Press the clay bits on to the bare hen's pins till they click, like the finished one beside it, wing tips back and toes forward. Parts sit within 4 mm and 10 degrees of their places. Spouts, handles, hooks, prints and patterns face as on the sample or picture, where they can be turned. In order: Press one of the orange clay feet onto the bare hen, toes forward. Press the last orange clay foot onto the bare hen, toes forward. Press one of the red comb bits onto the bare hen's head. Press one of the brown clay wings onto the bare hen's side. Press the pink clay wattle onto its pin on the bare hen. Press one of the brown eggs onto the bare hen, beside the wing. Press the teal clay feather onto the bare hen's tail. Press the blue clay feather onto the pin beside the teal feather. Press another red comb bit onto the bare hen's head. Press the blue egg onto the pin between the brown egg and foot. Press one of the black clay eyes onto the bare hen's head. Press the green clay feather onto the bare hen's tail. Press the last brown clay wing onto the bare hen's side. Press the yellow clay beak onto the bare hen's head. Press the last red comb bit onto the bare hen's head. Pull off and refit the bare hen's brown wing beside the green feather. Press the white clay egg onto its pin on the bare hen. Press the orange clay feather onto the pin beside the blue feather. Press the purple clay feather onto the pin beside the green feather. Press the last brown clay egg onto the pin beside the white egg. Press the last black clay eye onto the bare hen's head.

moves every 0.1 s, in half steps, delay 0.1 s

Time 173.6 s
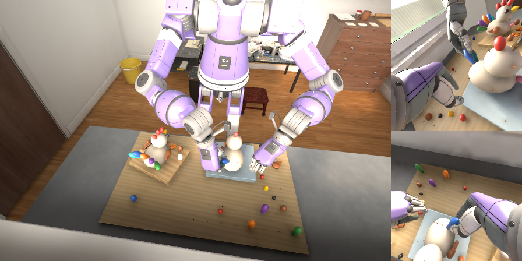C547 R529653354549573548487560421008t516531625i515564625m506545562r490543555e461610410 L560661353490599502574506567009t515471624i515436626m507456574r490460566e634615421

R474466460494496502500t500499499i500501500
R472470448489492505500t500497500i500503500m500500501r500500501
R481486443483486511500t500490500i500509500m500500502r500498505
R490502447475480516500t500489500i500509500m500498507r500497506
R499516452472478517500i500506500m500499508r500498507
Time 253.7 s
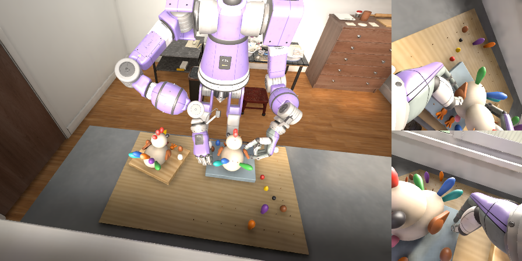C547 R519672368533594496486500401000t515536625i516557625m507544575r490540566e439603420 L557664372405528488470421553009t513471624i515437625m506457569r490460561e603642467

Rt500497500
Li507536481m500500497r500499497
hold
R500502500
R500506500 L491502498t507464484m500499498r500499499
R500512500 L489504499
R500516500 L485504498
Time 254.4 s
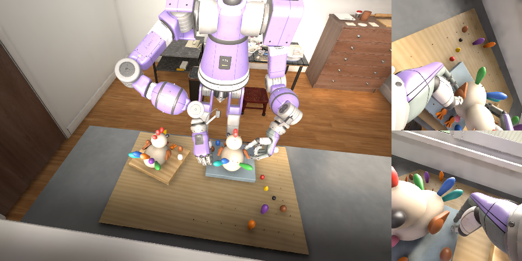C547 R519673368533594495486500401000t515535624i516557625m507544575r490540566e439603420 L557664372405528488470421553009t513471623i516437625m506457564r490458557e603642467

R500520500 L479506498m500499499r500499499
R500522500 L474506497e494502495
R500524500 L474506495t505465484i507535482e502502493
R501524502t502502500i501495499m500500499 Lt505469486i506532484
Rt503509497i502488495m500500497r500500497 L476506497
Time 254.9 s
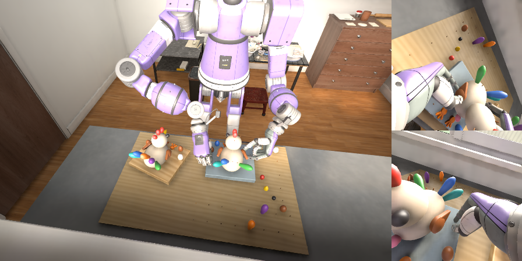C547 R519673367533594495486500401000t513538623i516558625m507544575r490540566e440603420 L555664372405528487470421553008t514469623i516438625m506455562r490457556e604641466

Rt504517494i504480492 Lt505467485i507534482m500500501
Rt504514495i503485493m500500497r500500497
Rt504515494i501483492m500500497r500500497
Ri499485492m500500497r500500497
Rt505511496i500486493m500500497r500500497
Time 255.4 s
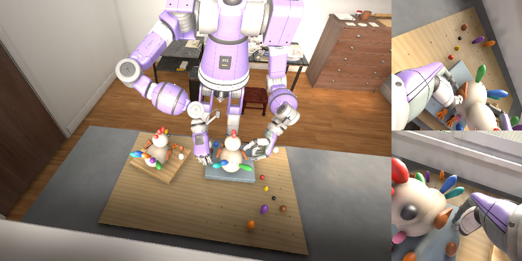C547 R519673368533594495486500401000t512545620i520551623m507544570r490540562e439604420 L555665372405527487470421553007t515469623i515438624m506455563r490457556e604642466

Rt505509497i500487494m500500497r500501497
Rt505506499i499490496m500500497r500501497
Rt504487506i496509503m500500506r500499506
Rt507485507m500500504 Lt505468486i506531484
Rt509483507i498508502m500500506 Lt505472489i505526488
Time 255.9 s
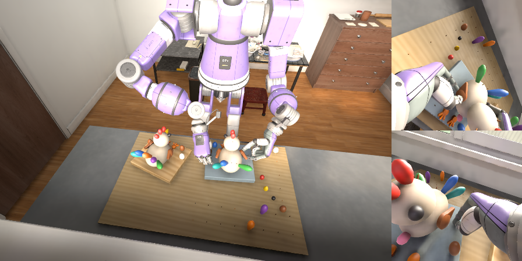C547 R519673367533594495486499401000t509547619i518550623m507543568r490541559e440604420 L554665372405527488470421553005t514468623i516440624m506455563r490457556e604642466

Rt511481507r500501503 Lt504478492i504522491r500500501
Rt512479506 Lt503483495i502517494m500500502r500501502
Rt513477506 Lt503488497i502512496
Rt513475506i499503501 Lt502494499i501506498m500501503r500501503
Rt514475505 Lt502498500i500502500m500501504r500501503
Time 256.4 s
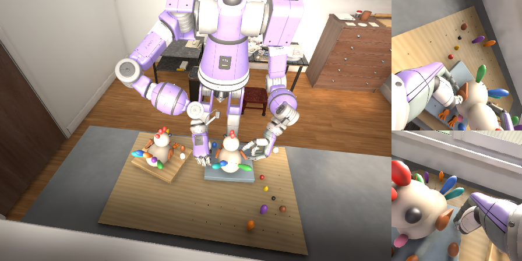C547 R518673367532595494486499401000t511545621i517555624m507543574r490541566e439603420 L554665372405527488470421553006t514469623i516440624m506455564r490458557e604642466

Rt513474505i499504501 Lm500500504r500501503
R504522507502500499500t508477504 Lm500500503r500501503
Ri499505502 Lm500500502
Rt498486502i499506502 Lm500500502
Rt496487502i499507502
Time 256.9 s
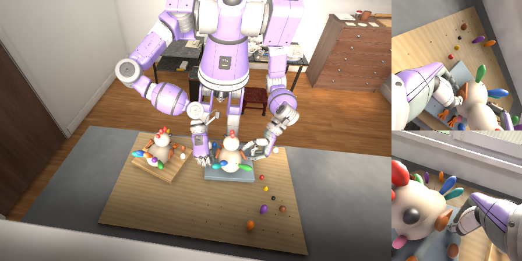C547 R518673367532594494485499401003t525531625i516555624m507543574r490541566e439604420 L554665372405527488470421553007t513470623i515438625m506457569r490459562e604642466

Rt494488502
R504522507t493489502i499508503
Rt494489501i498508502
Rt493490501
Rt491491501i498509502
Rt490492501
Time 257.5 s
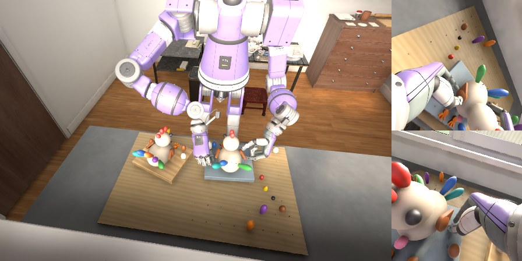C547 R519673367533594494485499401003t523532625i516556625m507544574r490541566e439604420 L554665372405527488470421553007t513470623i515438625m507456570r490459562e604642466

Rt488493501 Lr500500501
Rt487493501i499509502
Rt486494500
Rt486494500i499508502
Rt485494500
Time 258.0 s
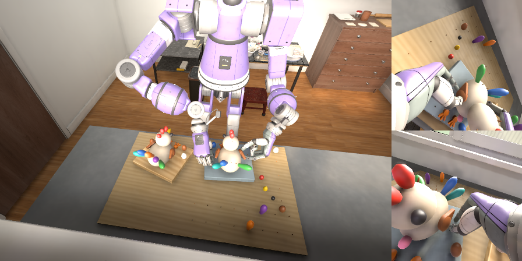C547 R519673367533594494485499401003t519533625i516559626m507544574r490541566e440604420 L554665372405527488470421553008t513470623i515439625m507456570r490459563e604642466

hold
Rt485495500i499506501
hold
Rt485495499 L493502496
Rt485495499i499503500
hold
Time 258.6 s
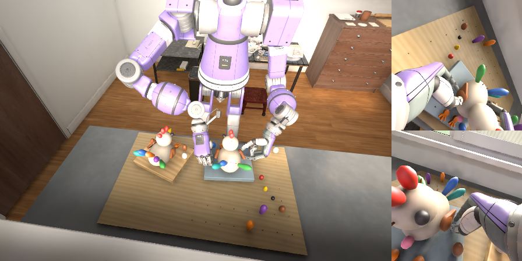C547 R520673367533594494485499401002t516535625i515561626m507544574r490541566e440604420 L553665372405528488470421553008t513471623i515439625m507456570r490459563e603642466

Ri500502500
Ri500500501
Rt486495499i500499500
Ri500499500
Ri500499500
Ri500498500
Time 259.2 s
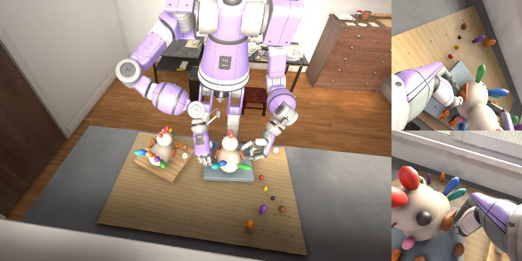C547 R520673367533594494486499401003t515534624i515561626m507544574r490541566e440604420 L553665372405528488470421553008t514471623i516439625m507456570r490459563e603642466

Rt486497500
hold
R493520504t487494500i500501499 L498500499t502498500i501502499
R492508502 L502500499t501502500i500496500m500500502r500500501
R488494501t489491500e494488500 L510498499499502498500t501508501i500489501r500500502
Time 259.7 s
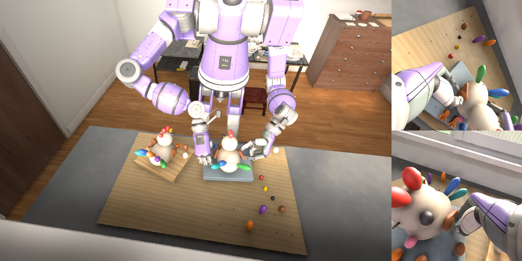C547 R520672368533594495486500401000t513536624i516559626m507544574r490541566e440604420 L553665372405528488470421553007t515470624i516440624m507456571r490459563e603642466

R484482501t490491500e486480502 L520494496t500510501i499487501m500500502r500500503
R479474500499498496500t496493500e476476509 L527494492496508493500m500500502
R479470498498494486500t508502500 L523498487490516486500t500504500
R479474492498490478500t511505500 L517498480486522481500
R489490483497488476500t509505500 L513498480484524480500
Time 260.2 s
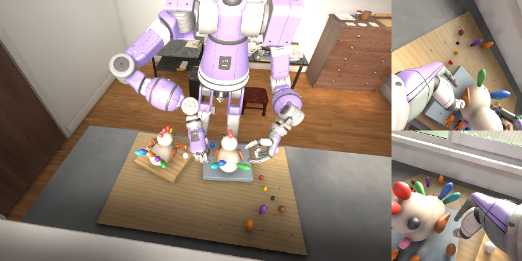C547 R516667367538592495488500401008t508529624i515561625m507544574r490541566e435599422 L558664370406534494469426560024t515480624i515426625m507456574r490459566e608641463

R496506478498488478500 L512498478483526478500
R502518485499492484500 L512500478485526477500
R500518494500496492500t501501500 L510500478485524477500
L508500479483524478500
L508498479483526478500
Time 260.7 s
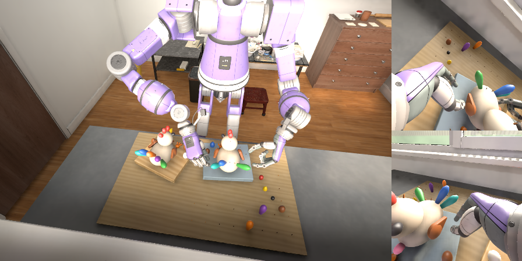C547 R515668364551586498496500400004t514533624i515561625m507544574r490541566e432599426 L561664365415552508471441576024t515481624i515426625m507456574r490459566e615638453

L508500479484526480500
L508502477484524480500
L508500477483524478500
L506498477485526477500
L506500477485526477500
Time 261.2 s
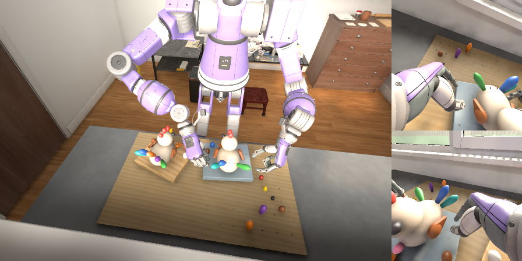C547 R515668364551586497495500400004t515533624i515561625m507544574r490541566e432599426 L564664360429569517481458589024t515481624i515426625m507456574r490459566e620635444

L506502477483526478500
L506502479483524478500
L506500479483524478500
L504500478484524480500
L504500478484526480500
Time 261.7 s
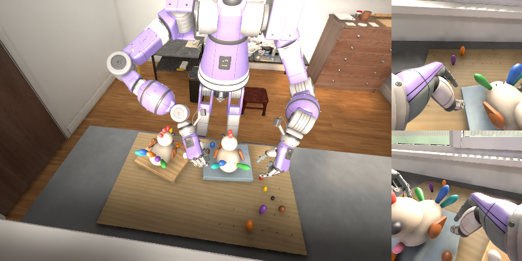C547 R515668364551586497495500400004t515533624i515561625m507544574r490541566e432599426 L566665354449584519495474597024t515481624i515426625m507456574r490459566e623632436

L505500480483526478500
L506502479483526478500
L505504480483526478500
L505502480484524480500
L505502480483524478500
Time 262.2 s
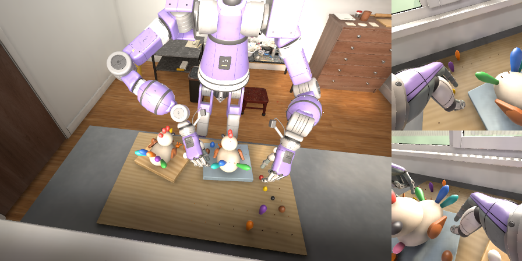C547 R515668364551586497495500400004t515533624i515561625m507544574r490541566e432599426 L568666349470594516514488598024t515481624i515426625m507456574r490459566e624629430

L505504482483524478500
L505506482483526478500
L505506482486526479500
L505506482486524479500
L504508484486520481500
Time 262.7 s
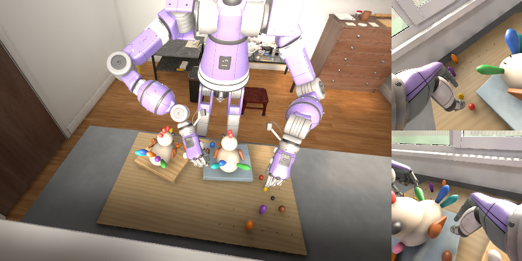C547 R515668364551586497495500400004t515533624i515561625m507544574r490541566e432599426 L570667343491599506534497594024t515481624i515426625m507456574r490459566e625626425

L502512487490516486500
L503512491493510492500
L501508498
hold
hold
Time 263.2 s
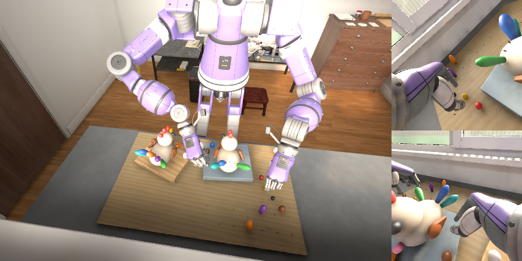C547 R515668364551586497495500400004t515533624i515561625m507544574r490541566e432599426 L571669341501600500544500590024t515481624i515426625m507456574r490459566e625625423

hold
L500510500t500494500i500505500
L500522500
L500532500t500498500i500501500
L499534498t500495499i500505499m500500499r500500499
L499532498t500499500i500502500m500500501r500501500
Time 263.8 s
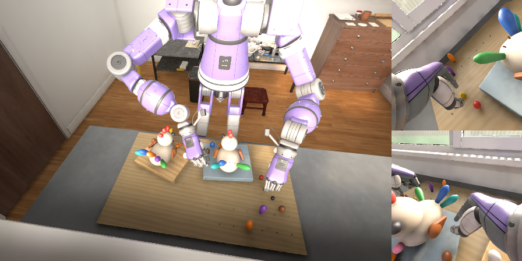C547 R515668364551586497495500400004t515533624i515561625m507544574r490541566e432599426 L571674341500600500543500590018t515476624i515430625m507456574r490459566e624626424

L500526500t500498500i500503500m499500500r500500499
L500516500t500495499i500505499m500500497r500500497
L500506500t500501500i500499500m500500501r500500501
Lm500500501r500500501
Lm500500502
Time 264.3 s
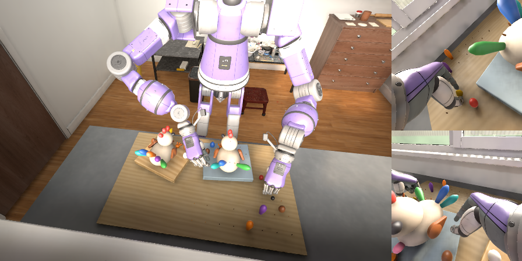C547 R515668364551586497495500400004t515533624i515561625m507544574r490541566e432599426 L571678340500600500543500590011t515472624i515434625m506457572r490460564e623627424

Lt500499501i499500501
Lt500496500i499503500
Lt500495500i500504500
Lt500494500i500505500
Li501505500
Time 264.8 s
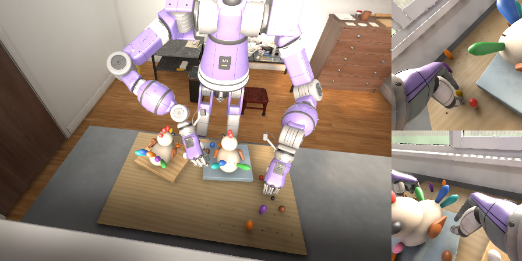C547 R515668364551586497495500400004t515533624i515561625m507544574r490541566e432599426 L571678340500600500543500590010t515471624i515435625m507457574r490460566e623627424

Lt500496500i501506500
Lt500495500i501507500
Lt500497500
Lt501496499i501507498m500500499
Lt501493497i501509496m500500497r500500497
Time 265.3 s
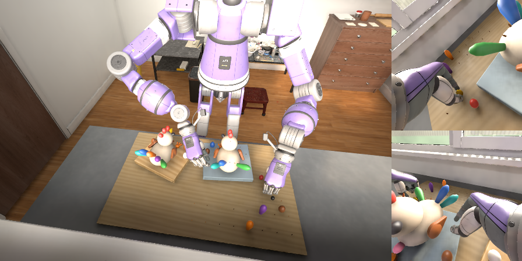C547 R515668364551586497495500400004t515533624i515561625m507544574r490541566e432599426 L571678340500600500543500590004t515467625i515438627m507457574r490460566e623627424

Li501508497
Lt500490498i501510498m500500497r500500497
Lt500491498m500500497r500500497
Lm500500497
Lm500500497r500499497
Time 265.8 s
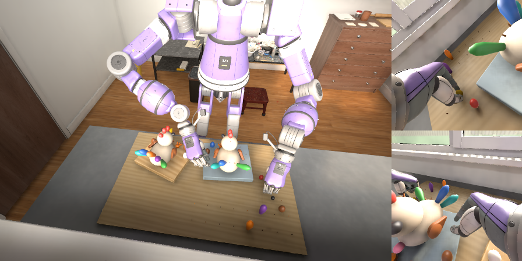C547 R515668364551586497495500400004t515533624i515561625m507544574r490541566e432599426 L571678340500600500543500590003t515466625i515440626m507456570r490460562e623627424

hold
Lt501491498m500500497
hold
hold
R502500499501500504500t500501500i500499500 L500496500
R502498499501500512500t501511497i501490497m500500499r500500498 L500486500
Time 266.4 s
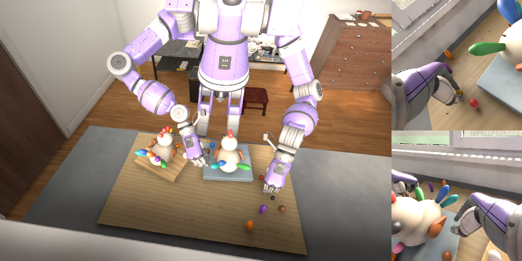C547 R515668364551586497495500400004t515533624i515561625m507544574r490541566e432599426 L571678340500600500543500590003t515467625i515440627m507456566r490459559e623627424

R502496499502500520500t500502500i500498500m499500500r500499500 L500470500
R502498501501500525500t501508498i501493498r500500499 L498454499
R502498501500500523500t502518492i503482492m500500497r500500498e517486472 L493432496497500488500
R502500501501500516500t500502499i500498499m501500500r500501500 L486412496493500475500
R499500498500500508500t499494502i497506502m500500501r500500501 L482402495488498468500
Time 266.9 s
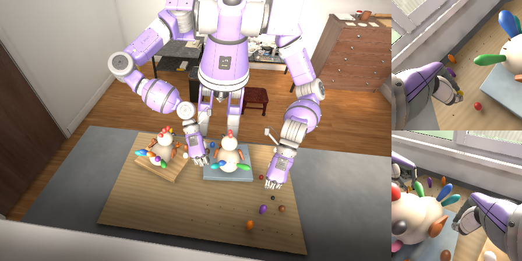C547 R515668364537593498495500400000t516542622i519552623m506544573r490540565e435597420 L571669340503600499543499590002t515466625i515440626m507456565r490459559e624625422

L480398495486498467500
R500500500i498504501 L479398494484500467500
L477396494480502466500
L477400494476502469500
L475402499473504472500
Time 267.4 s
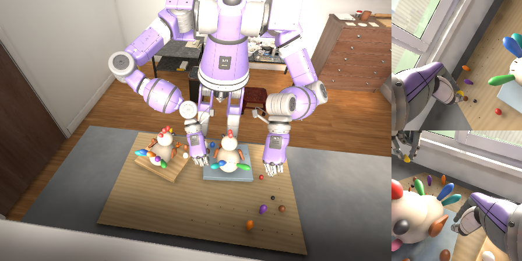C547 R515668364533594498495500400000t515536624i516558625m506544574r490540566e436596419 L567642338531594486543500590002t515466625i515440626m507456565r490459559e618621411

L471400507470506476500
L465408516469508478500
L457414531468508482500
L450428544469510486500
L442448559466514489500
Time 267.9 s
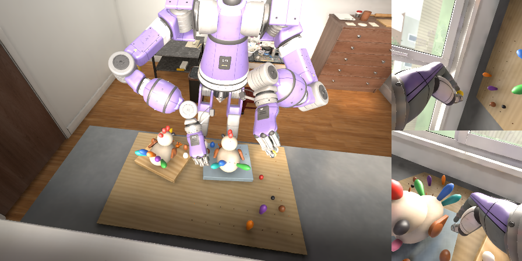C547 R515668364533594498495500400000t515536624i516558625m506544574r490540566e436596419 L558615342548577458549516585002t515466625i515440626m507456565r490459559e610616400

L437472569467514493500e476508497
L434494580466516498500
L437512583466518499500
L444532587467520501500e488556551
L454544591468520505500e500570579
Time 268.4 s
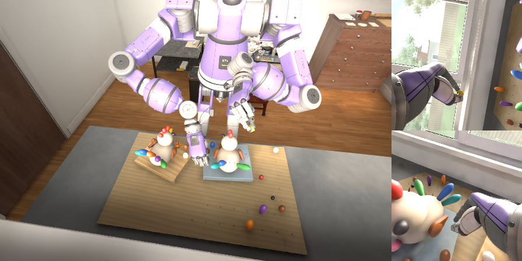C547 R515668364533594498495500400000t515536624i516558625m506544574r490540566e436596419 L543610357544560433560536571002t515466625i515440626m507456565r490459559e605619402

L468558591469520509500e524564597
L482566589469522509500
L497574582472522510500
L508576577474524512500
L514580569475526516500e569484544
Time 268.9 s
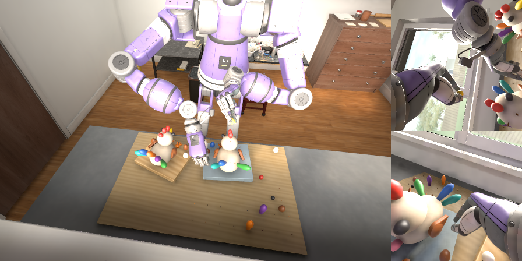C547 R515668364533594498495500400000t515536624i516558625m506544574r490540566e436596419 L535624379526541412568557547002t515466625i515440626m507456565r490459559e613631423

L516582560475526516500e557480529
L514588546478526517500e537484518
L510586528482524516500e517492509
L506566500489516512500
L502538479495508506500
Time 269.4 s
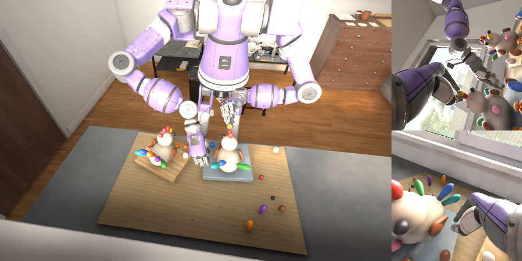C547 R515668364533594498495500400000t515536624i516558625m506544574r490540566e436596419 L538645393500524403566573518002t515466625i515440626m507456565r490459559e625628430

L500514477499502502500
L499504490
hold
hold
R500504500 L499496502510494497500
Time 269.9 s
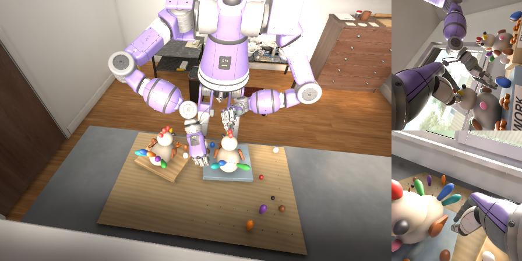C547 R515668364533594498495500400000t515536624i516558625m506544574r490540566e436596419 L538650390496521402565575514002t515466625i515440626m507456565r490459559e625628429

R500506500 L495494504516488497500
R500508500 L495494504514490498500
R500510500 L498498499
R500510500 L501500496
R500510500 L500502494
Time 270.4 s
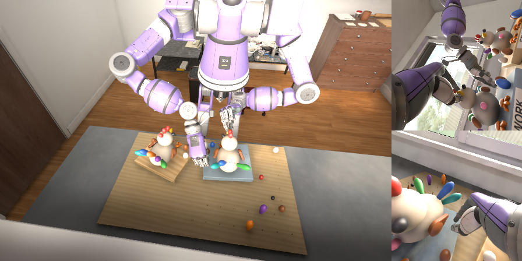C547 R515670364533594498495500400000t515536624i516558625m506544574r490540566e436597419 L537649391502529404565572523002t515466625i515440626m507456565r490459559e624629431

R500508500 L500502494
R500508500 L500502494
L500502494
R500502500 L500502494
hold
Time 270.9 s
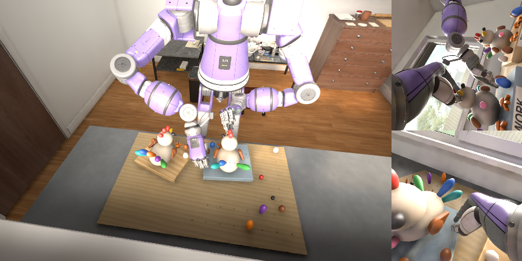C547 R515672364533594498495500400000t515536624i516558625m506544574r490540566e436598419 L537650389502529404565572523002t515466625i515440626m507456565r490459559e624629430

L499500498
hold
hold
L499500498t501495499i501504499
Lt500501500i500501500
L499500498i500499500
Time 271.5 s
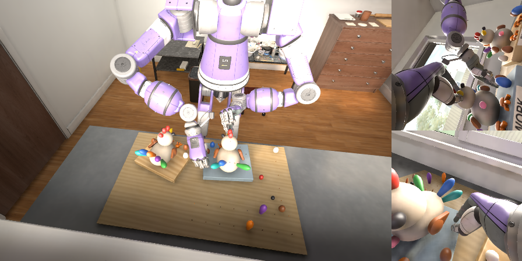C547 R515672364533594498495500400000t515536624i516558625m506544574r490540566e436598419 L537650388502529404565572523003t515467625i516440627m507456565r490459559e624629430

Lt500501500i500499500
Lt500502500i500498500
Lt500503500i499497500
L501498504t500507499i499493499m500500502r500501503
L501498510t500504499i499495499m500502504r500501505
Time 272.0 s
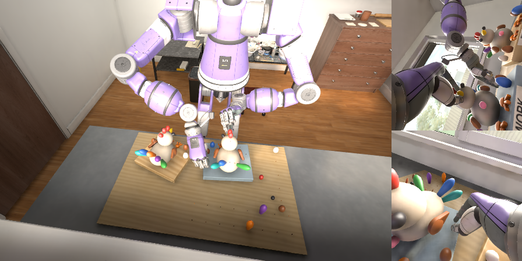C547 R515672364533594498495500400000t515536624i516558625m506544574r490540566e436598419 L537650388502529404565572523008t515470625i515437627m507456565r490459559e624629430

L502496520i500497499m500502504r500501505
L502494527m500501504r500500504
L502494520t500499500
Li500501500m500500502
Li500501500m499499502
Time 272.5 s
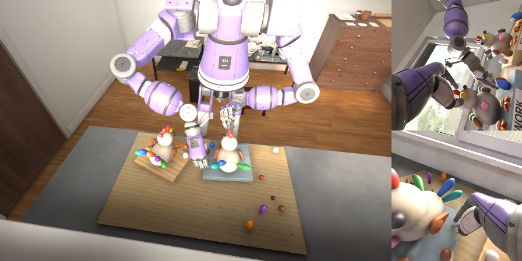C547 R515672364533594498495500400000t515536624i516558625m506544574r490540566e436598419 L537649393502529404565572523012t515473624i515433625m507458571r490460565e624629432

hold
Lt500497500i500503500m500498502
R500506500 Lt500495500i500506500m500499502
R500510500 L499502498t500495500
R500512500 Lt500496500i501506500
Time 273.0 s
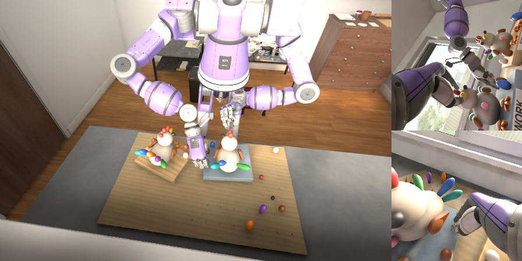C547 R515673364533594498495500400000t515536624i516558625m506544574r490540566e437599420 L537649393502529404565572523007t515469624i515437626m506457574r490460566e624629432

R500514500 Lt500496500i501506500
R501518502 Lt500496500i501506500
R501520502 Lt500496500i500506500
Lt500495500i500506500
Rt499499501 L501500498t500495500
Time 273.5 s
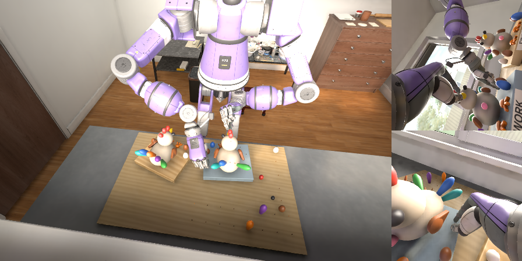C547 R515673364533594498496500400000t516537624i516558625m506544574r490540566e437599420 L537649393502529404565572523000t515462624i516446626m506457574r490460566e624629432

Rt499503499i500497499 Lt500495500
Rt500510497i501491497m500500497r500500498 L501500496t500497499i500504499
Rt499499501i500501501m500500501r500500501 L500500494t501495498i501505498m500500498r500500498
Rm500500501r500500501 L499502490m500500497r500500497
Rt499497501 L499502484m500500497
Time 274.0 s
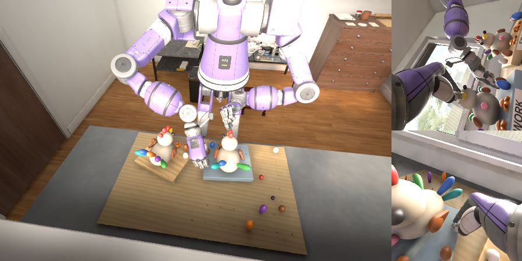C547 R515673364533594498496500400000t516538624i516555625m506544573r490540566e437599420 L537649392502529404565572523000t515460624i517449625m506457573r490460564e624629432

L500504479t500495499m500500497r500499498
Rt498498501 L500504479t500497499i501505499m500500497r500499498e499494484
Ri499501500 L501506475t500493498i501507498r500500499
Rt498497501i499501500 L502506472t501493498m500499500
Rt498496501 L502506470m500500501r500500501
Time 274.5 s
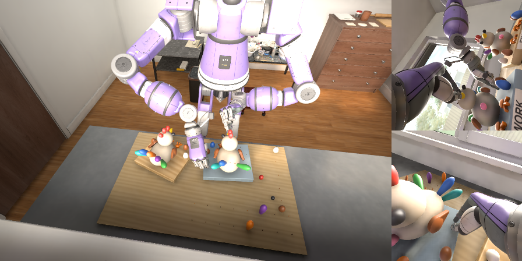C547 R515673364533594498496499400000t516538624i516558626m506544574r490540566e437599420 L537650391501529404565573523000t514460624i517452625m506457569r490459561e624629430

Li501506498
Rt498495501
hold
Rt498495501
Rt498494501
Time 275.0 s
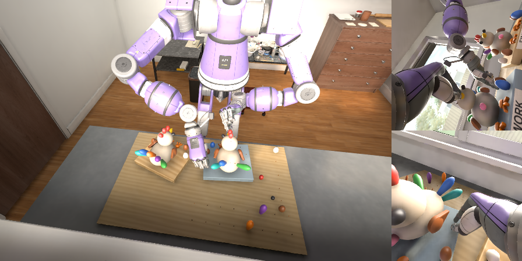C547 R515673364533594498496499400000t516537624i516558626m506544574r490540566e437599420 L537650390501529404565573523000t513460624i517453624m506457570r490459562e623629430

hold
R500518500t497491502i499504500 L505504476t502494498i501504498
R500508500t497486501i498509499 L505500488t501498500i500501500
R500496500t497485501i498510499 L506496505t500501500i500499500
R500482500t497484501i499506500 L506492519t500502500i499498501
R499470502t498490501i500501501e491478497 L512486532500500500500t500502500i499497501
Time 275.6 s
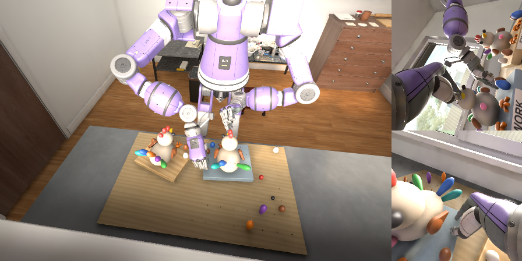C547 R515672364533594499495500400014t514526625i515566624m506544574r490540566e437599420 L537649391502529404565572523000t513462625i518454624m506457570r490459562e624629430

R497454503t501503500i500498501 L522476531511500501500t501504500i498490502m500500501r500500501
R494448502t502507499 L534468517522496504500t502509500i498485501m500500503r500501502
R496458499t502508499 L542472488531494506500t502513500i498482501m500500503r500501503
R498478499 L543482460535494504500t502516500i499481499m500500503
R498492501 L539490443537494504500t501512500i500485500e542452471
